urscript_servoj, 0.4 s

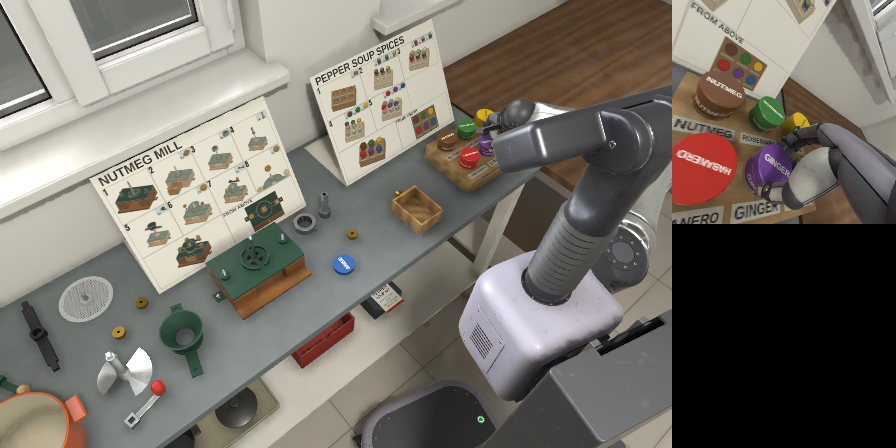R joints 107 63 53 87 64 46 -116, 576 -365 87, 1 0 -100, 91 -42 1, 44, tips 13 11 104, 21 67 105, 5 68 105, -9 36 47. Torso joints 694. Base. Camera -162 418 1019, 55 -25 -79, -41 -91 0
servoj([1.8669, 1.1059, 0.9261, 1.5147, 1.1112, 0.8074, -2.0219])
rq_move(117)
set_thumb([0.013, 0.011, 0.104])
set_index([0.021, 0.067, 0.105])
set_middle([0.005, 0.068, 0.105])
set_ring([-0.009, 0.036, 0.047])
set_torso([0.694])
set_base([0.000, 0.000, 0.0000])

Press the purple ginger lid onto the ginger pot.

servoj([1.8278, 1.0868, 0.9129, 1.4882, 1.1008, 0.7698, -2.0009])
rq_move(164)
set_thumb([0.017, 0.051, 0.090])
set_index([0.018, 0.046, 0.101])
set_middle([0.005, 0.047, 0.099])
set_ring([-0.008, 0.035, 0.047])
set_base([0.000, 0.000, -0.0001])
